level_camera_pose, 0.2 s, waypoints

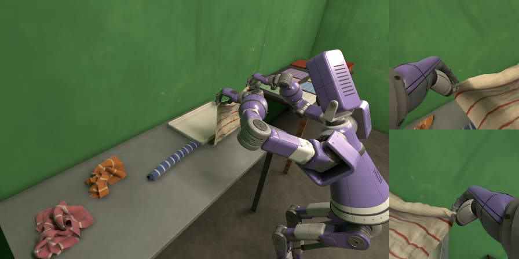R 360 559 1324, -44 81 38, -61 -59 53, 0, tips 15 44 122, 21 57 124, 5 55 124, -13 53 122. L 167 559 1103, -44 81 38, 61 58 -53, 0, tips 16 -42 123, 21 -57 125, 4 -56 125, -12 -51 122. Base. Camera 1702, 3 56 83, 100 -5 0
R590640581456581538439441553000t500500500i500500500m500500500r500500500 L542640526456581538561558447000t500500500i500500500m500500500r500500500 B500500500

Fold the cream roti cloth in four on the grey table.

R596647575460585535436447556000t501509497i499492497m500498499r500502500 L548647520460585534564552444000t501488496i500509497m500503498
